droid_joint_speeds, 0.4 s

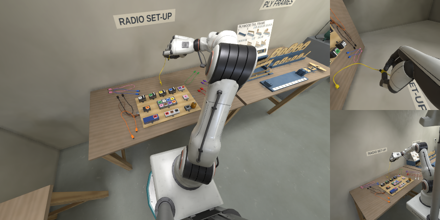R joints 28 26 84 -75 -98 57, 729 -69 310, 69 32 -64, -9 93 37, 0, tips 24 52 156, 26 78 156, 9 64 89, -15 61 79, -32 59 72. Torso joints 508. Base. Camera 13 137 715, 57 -14 -81, -25 -97 0

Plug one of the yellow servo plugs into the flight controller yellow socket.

[0.04, 0.09, -0.21, -0.83, -0.31, 0.67, 1.00, 0.000, 0.000, 0.000, 0.000, 0.000, 0.000, 0.000, 0.000, 0.000, 0.000, 0.000, 0.000, 0.000, 0.000, 0.000, 0.000, 0.000, 0.000, 0.000]
